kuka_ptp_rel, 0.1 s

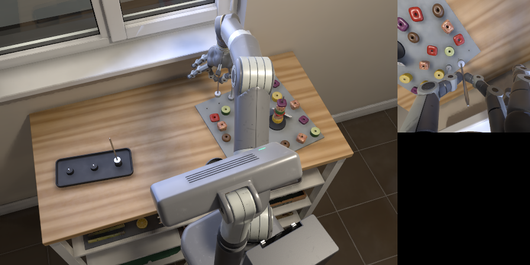R joints 31 43 8 76 -20 69 -89, 667 -270 1020, 6 6 -100, 70 71 8, 0, tips 0 -14 175, 30 111 168, 0 9 177, -30 111 168. Torso joints 815. Base. Camera -228 314 2266, 48 -26 -84, -48 -88 0

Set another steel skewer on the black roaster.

PTP_REL {A1 -1.44, A2 -1.42, A3 0.38, A4 -0.21, A5 -0.86, A6 2.15, A7 -0.08}
SET_index({index_x 0.0, index_y -2.5, index_z 1.8})
SET_ring({ring_x 0.0, ring_y -2.0, ring_z 1.3})
